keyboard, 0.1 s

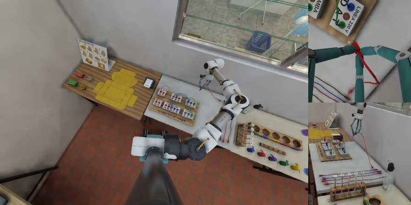R 479 965 532, -5 98 -19, 38 19 91, 6, tips 0 -14 200, 6 4 199, -6 3 199. Base. Camera 1207, -1 93 36, 100 1 0

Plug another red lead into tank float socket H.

> a22 w9 i1 l1 x6
